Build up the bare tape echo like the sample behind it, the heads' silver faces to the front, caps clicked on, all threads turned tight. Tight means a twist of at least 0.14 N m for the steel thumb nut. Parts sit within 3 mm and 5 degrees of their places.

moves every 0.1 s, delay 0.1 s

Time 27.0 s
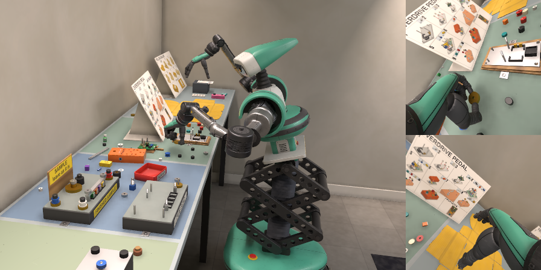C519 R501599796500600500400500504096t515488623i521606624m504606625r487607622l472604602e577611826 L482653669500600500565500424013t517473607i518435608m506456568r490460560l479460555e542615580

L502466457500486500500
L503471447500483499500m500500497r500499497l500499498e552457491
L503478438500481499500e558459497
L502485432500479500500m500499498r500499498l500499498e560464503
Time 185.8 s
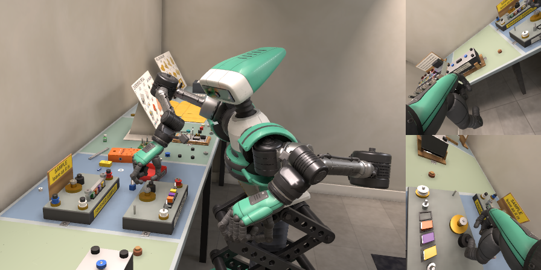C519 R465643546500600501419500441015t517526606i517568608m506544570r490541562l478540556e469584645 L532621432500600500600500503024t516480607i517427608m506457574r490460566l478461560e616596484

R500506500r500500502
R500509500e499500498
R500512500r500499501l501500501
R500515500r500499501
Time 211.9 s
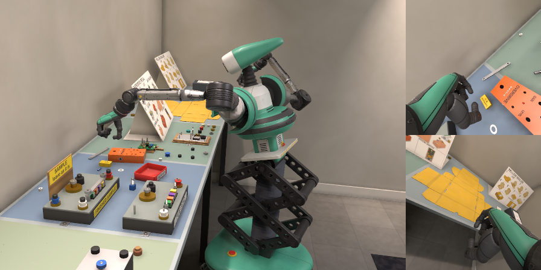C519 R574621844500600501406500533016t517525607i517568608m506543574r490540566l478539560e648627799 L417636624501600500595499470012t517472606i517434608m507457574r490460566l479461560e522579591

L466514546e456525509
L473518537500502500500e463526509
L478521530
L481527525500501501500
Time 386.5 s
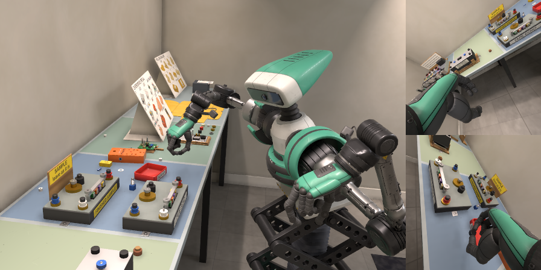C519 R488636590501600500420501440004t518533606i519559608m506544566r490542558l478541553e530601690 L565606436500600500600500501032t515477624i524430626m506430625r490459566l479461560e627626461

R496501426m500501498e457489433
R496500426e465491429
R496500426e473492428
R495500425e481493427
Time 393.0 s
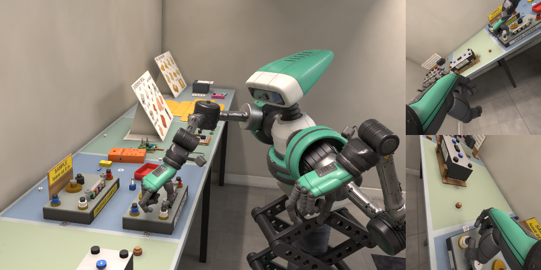C519 R478644505501600500420501440019t517525605i517573608m506544574r490540566l479539559e511600604 L566606436500600500600500501032t515477624i524430626m506430625r490459566l479461560e627626461

R502493501t499484504
R502486501t499486502
R500476502t500497499
R500468504t500507497
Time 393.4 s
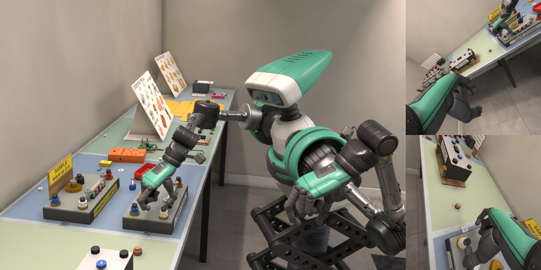C519 R478642505501600501420501440037t516508611i516577608m506544574r490540566l479539559e511598604 L565607436500600500600500501032t515477624i524430626m506430625r490459566l479461560e627626461

R500463509t500509497e501481508
R499460516e500476514
R498460526e497475524
R498466537e493480534
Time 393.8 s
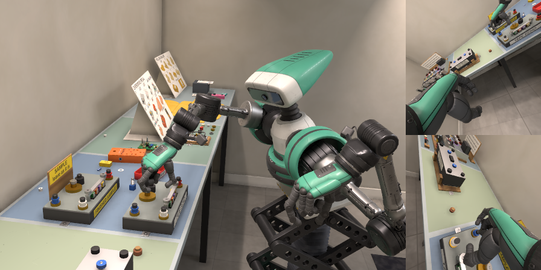C519 R478627508500600500420500440030t516516608i516577608m506544574r490540566l479539559e512591607 L566607436500600500600500501032t515477624i524430626m506430625r490459566l479461560e627626461

R498475547
R497484555
R497493558
R497499556e495502555
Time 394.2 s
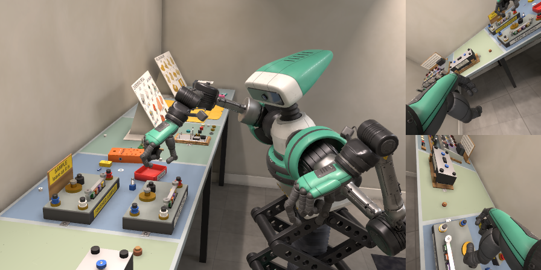C519 R478616525500600500420500440029t516516607i516577608m506544574r490540566l479539559e508586624 L565607436500600500600500501032t515477624i524430626m506430625r490459566l479461560e627626461

R498504546
R498507534
R499507521
R499505512
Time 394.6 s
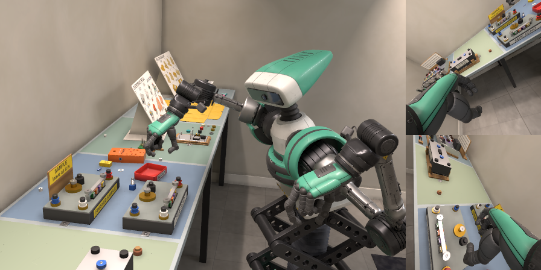C519 R477617544500600500420500440029t516516607i516577608m506544574r490540566l479539559e507587642 L566606436500600500600500501032t515477624i524430626m506430625r490459566l479461560e627626461

R500503505
R500502502
hold
hold
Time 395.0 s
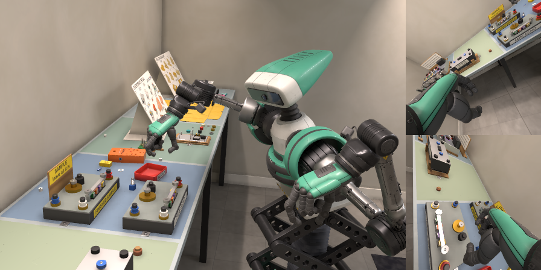C519 R477618547500600500420500440029t516516607i516577608m506544574r490540566l479539559e508588645 L566607436500600500600500501032t515477624i524430626m506430625r490459566l479461560e627626461

hold
hold
hold
hold
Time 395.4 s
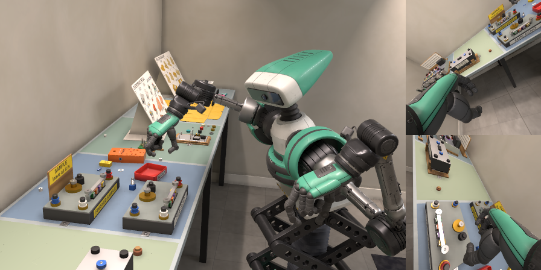C519 R477619547500600501420500440029t516516607i516577608m506544574r490540566l479539559e508588645 L566607436500600500600500501032t515477624i524430626m506430625r490459566l479461560e627626461

hold
hold
hold
hold
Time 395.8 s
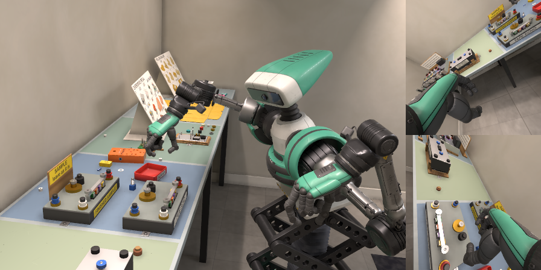C519 R477619547500600501420500440029t516516607i516577608m506544574r490540566l479539559e508588645 L566607436500600500600500501032t515477624i524430626m506430625r490459566l479461560e627626461

done
